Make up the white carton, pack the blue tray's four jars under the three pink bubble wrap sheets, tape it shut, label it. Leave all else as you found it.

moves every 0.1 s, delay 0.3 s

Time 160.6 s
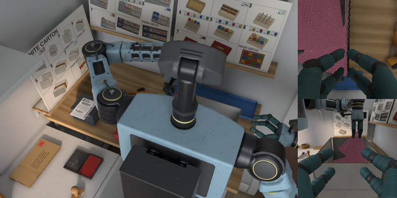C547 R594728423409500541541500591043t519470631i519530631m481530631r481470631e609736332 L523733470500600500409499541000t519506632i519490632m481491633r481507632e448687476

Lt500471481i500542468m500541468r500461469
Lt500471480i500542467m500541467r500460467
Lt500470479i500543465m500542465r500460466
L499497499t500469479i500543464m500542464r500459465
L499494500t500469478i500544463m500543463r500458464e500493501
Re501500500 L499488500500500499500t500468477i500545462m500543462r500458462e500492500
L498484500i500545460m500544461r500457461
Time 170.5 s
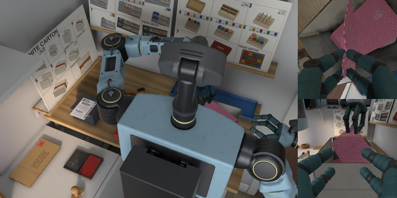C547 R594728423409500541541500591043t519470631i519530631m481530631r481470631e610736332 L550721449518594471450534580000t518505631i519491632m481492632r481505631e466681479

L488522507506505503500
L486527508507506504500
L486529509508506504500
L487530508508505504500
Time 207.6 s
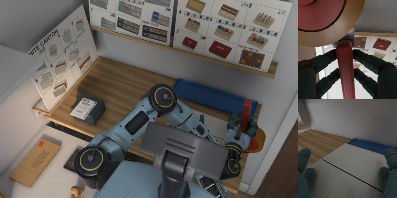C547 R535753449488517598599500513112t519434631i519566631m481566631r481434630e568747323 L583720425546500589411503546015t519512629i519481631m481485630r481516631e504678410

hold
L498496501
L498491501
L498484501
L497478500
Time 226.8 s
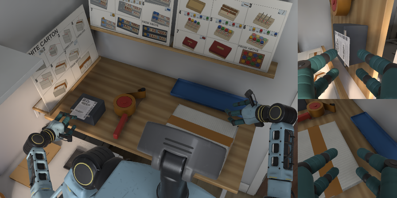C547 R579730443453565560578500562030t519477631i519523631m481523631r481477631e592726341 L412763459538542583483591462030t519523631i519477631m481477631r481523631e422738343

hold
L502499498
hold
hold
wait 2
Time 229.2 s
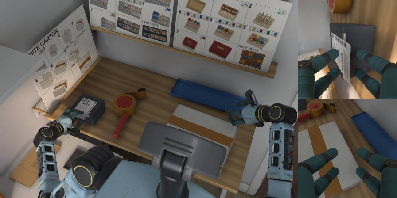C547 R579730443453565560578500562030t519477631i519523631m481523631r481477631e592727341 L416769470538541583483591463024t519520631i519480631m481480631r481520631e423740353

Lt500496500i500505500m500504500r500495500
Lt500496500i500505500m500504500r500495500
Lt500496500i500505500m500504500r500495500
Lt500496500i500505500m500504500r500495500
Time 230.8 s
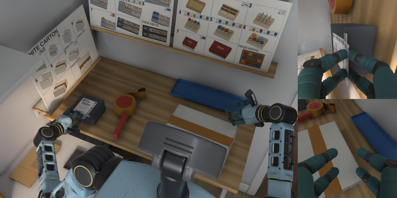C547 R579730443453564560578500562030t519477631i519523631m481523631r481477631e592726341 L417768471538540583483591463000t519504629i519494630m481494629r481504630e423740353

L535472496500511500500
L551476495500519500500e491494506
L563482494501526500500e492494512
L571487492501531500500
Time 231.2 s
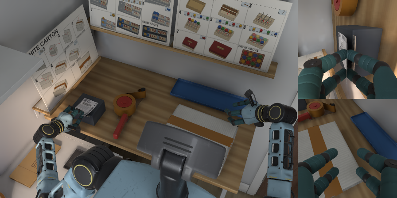C547 R578730443453565560578500562030t519477631i519523631m481523631r481477631e592727341 L419763470539541582482591463000t519504629i519494630m481494630r481503630e421739352

L574489491501533500500
L576488491500534500500
L576485491500534501500
L576483492501534501500
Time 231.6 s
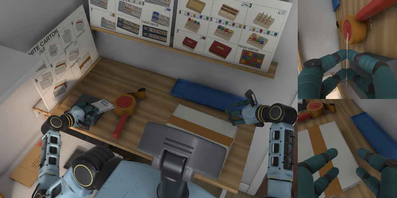C547 R579730443453565560578500562030t519477631i519523631m481523631r481477631e592726341 L443756468562541567472591470000t519504629i519494630m481494630r481503630e418737357

L575481492501534500500
L575480492501533500500
L575480492500532500500
L575480492500531500500
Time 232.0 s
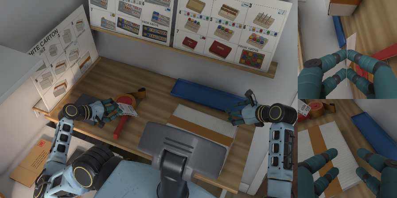C547 R579730443453565560579500562030t519477631i519523631m481523631r481477631e592726341 L470751465583542537461591484000t519504629i519494630m481494630r481503630e419735371

L575481492500529500500
L576481492500525500500
L576482491500523500500
L577482491500521500500
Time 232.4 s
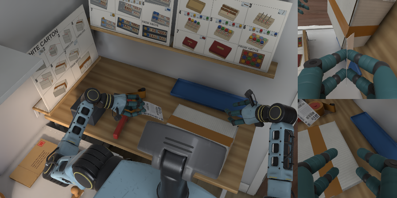C547 R579730443453565560579500562030t519477631i519523631m481523631r481477631e592727341 L496745462591542504458591499000t519504629i519494630m481494630r481503630e426732390

L577482491500520500500i500542462m500539465
L575482491500519500500
L570483492500518500500
R500499498 L556486493500515500500
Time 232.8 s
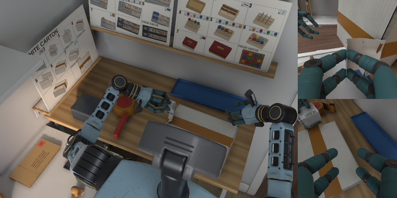C547 R579730443453565560579500562030t519477631i519523631m481523631r481477631e592727341 L519740460589542481459591509000t519504629i519494630m481494630r481503630e439730401

L541490494500510500500
L523494496501505500500
L510496497
hold
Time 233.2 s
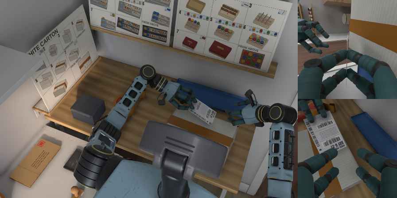C547 R579730443453565560579500562030t519477631i519523631m481523631r481477631e592727341 L543735457583541461463591517000t519504629i519495630m481494630r481503630e460724412

hold
hold
R497503500 L500502499t500478485i500540465m500537468r500463468
R493507502 L501506498t500483489i500534474m500532476r500469476
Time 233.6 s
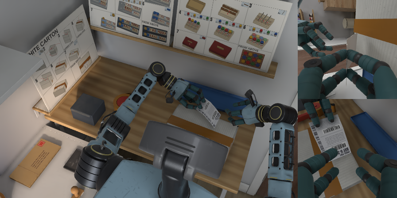C547 R579730442453564560578500562030t519477631i519523631m481523631r481477631e592727341 L549733456581541458463591519000t519504629i519495630m481494630r481503630e466721414

R486513504 L501512498t500487494i500528482m500525484r500475484
R481518506500501500500 L501516497t500490495i500524485m500521487r500479487
R479520507 L501519498500500501500t500492497i500521488m500519490r500482490
R480519508 L500521498501500502500t500493497i500519490m500517491r500484492
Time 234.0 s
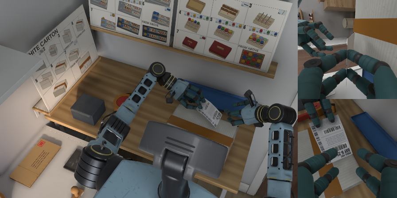C547 R578731443453564560578500562030t519477631i519523631m481523631r481477631e591727341 L549734457581541458463591519000t519504629i519495630m481494630r481504630e466721414

R485514505 L498520499503500505500t500494498i500517491m500515492r500486493
R489510503 L495519500504500508500i500516492m500514493r500487494
R493506501 L494516502506500511500t500495498i500515492r500488494
R493506501 L494515502506500512500i500514493m500513493
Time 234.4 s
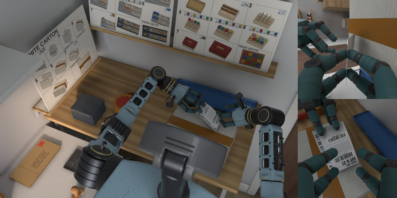C547 R570738446453565560579500561030t519477631i519523631m481523631r481477631e586729341 L549742456580543458462590520000t519506630i519495631m481493630r481504630e467723413

R492508503 L495513501507500512500m500512494r500489495
R490511504 L496513500507500513500i500513493
R489513504 L497511500507500512500
R489514504 L498510500506500511500t500495498r500490495
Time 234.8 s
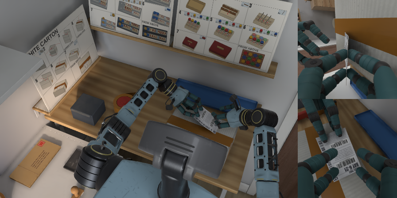C547 R568741447453565560579500561030t519477631i519523631m481523631r481477631e585730342 L547747457575553461453585524000t519506630i519495631m481493630r481504630e466722413

R491517503 L499506499504500508500
R494518502 L500504498503500505500i500513494
R496519500
R497517500
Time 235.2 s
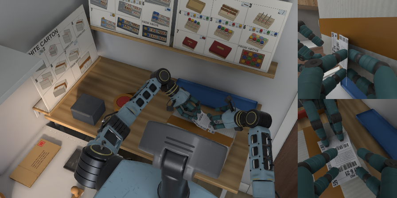C547 R564745449453564560579500561030t519477631i519523631m481523631r481477631e583730342 L546752458567566465442575531000t519506630i519494631m481493630r481504630e466721414

R498514499
R499509499
R499507498m500501500
hold
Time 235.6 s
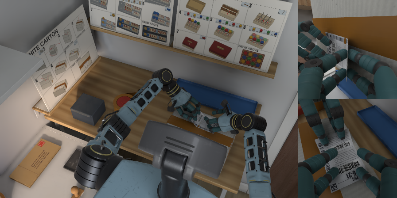C547 R562752450453565560579500561030t519477631i519523631m481523631r481477631e581731342 L546754458564570467438572532000t519506630i519494631m481493630r481505630e466721414

Rr500499500
R500507499
hold
L500500499
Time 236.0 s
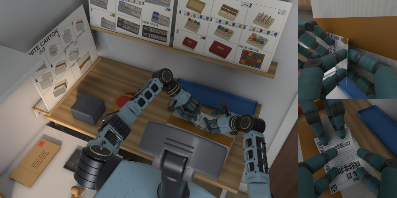C547 R562752450453564561579499561030t519477631i519523631m481523631r481478631e581731342 L546753458564570467438572533000t519506630i519494631m481493630r481505630e466720414

Rr500498501
Rm500500501
hold
hold
hold
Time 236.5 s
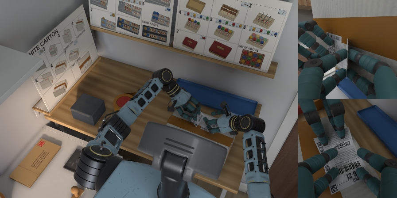C547 R562752450453564561579499561030t519477631i519523631m481523630r481478630e581731342 L546753458564570467438572532000t519506630i519494631m481493630r481505630e466720414

hold
Rm500501501 Lt500496498i500513494r500490495
Rm500501502 Lt500497499i500512494m500510495r500491496
Rr500498502 Lt500499499i500505497m500504497r500496498
Lt500501500i500498500m500498500r500501500
Rr500497501 Lt500504500i500496500m500496500r500504500
Rr500497501 Lt500506500i500494500m500494500r500506500
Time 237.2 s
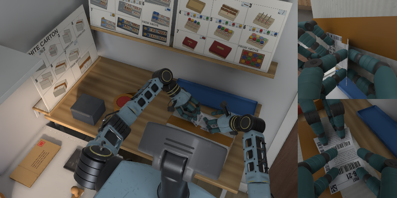C547 R562752450453564561579499561030t519477631i519523631m481523631r481477631e581731342 L546753458564570467438572532000t519506630i519494631m481493630r481505631e466720414

Lt500514501i500486500m500488501r500516500
Lt500515501r500517500
Lt500514501r500515499
Rm500502501 L499500500t500511501i500496500r500511499
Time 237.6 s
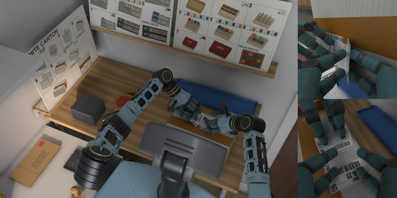C547 R562752450453564561579499561030t519477631i519523631m481522632r481477631e581731342 L546753458564570467438572533005t519511629i519490631m481488630r481509631e466720414

R499508499499500500500 Lr500509500
Rm500502500 Lt500501501i500505499m500505499r500498500
Rr500496501 Lt500496500i500510497m500510497r500491499
Rm500502500 Lt500493499i500514495m500514495r500487497
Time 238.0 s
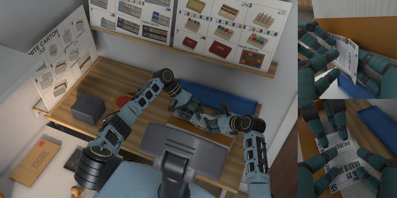C547 R562752450453564561579499561030t519477631i519523631m481523632r481477631e581731342 L547753458564569467439572533026t518521630i519479631m481479631r481521630e467720414

R500507499r500496501 Li500511496
Rr500495501 Li500505499m500505499r500494499
Lt500500501i500500501m500500501r500497500
Lt500502501i500497502m500497502r500500501
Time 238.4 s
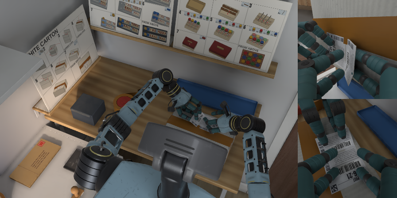C547 R562752450453564561579500561030t519477631i519523631m481523631r481478631e581731342 L546754458564570467438572533010t518515629i519489628m481489628r481514629e467720414

Lt500507502i500488504m500487504r500511503
Rr500495501 Lr500513503
Li500491502r500513502
Lt500503501r500509501
